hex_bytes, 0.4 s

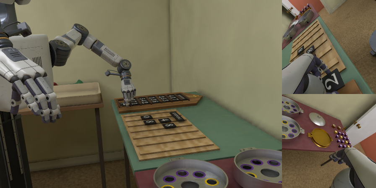R -234 165 543, 0 100 0, 90 0 -43, 96, tips 15 -12 123, 21 106 124, 4 106 125, -13 107 122, -28 104 102. L -103 429 1476, 1 100 0, -20 1 98, 27, tips 15 -18 124, 15 -74 125, 6 -45 64, -10 -41 58, -21 -41 52. Base. Camera 488, -1 25 97, 100 5 0

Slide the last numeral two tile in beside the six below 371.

8008008008008008000008008008008008008008008008008008008008008008008089A8937800800800E0D800800800800800800800800800800800800800800800800800800
